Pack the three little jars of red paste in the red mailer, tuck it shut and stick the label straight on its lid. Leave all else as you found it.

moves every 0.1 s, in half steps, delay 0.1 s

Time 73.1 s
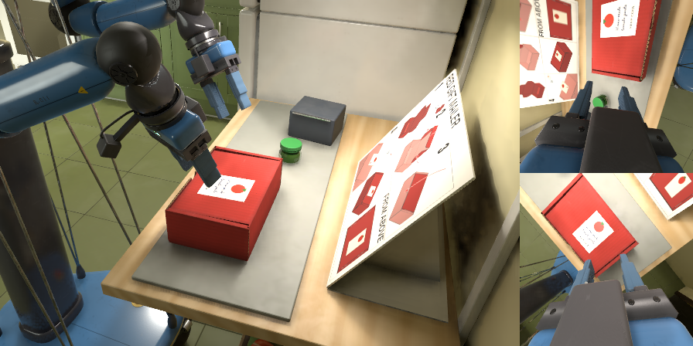C533 R480591395530591529570500428050e387564389 L490591450545583466424555534050e393559504

done
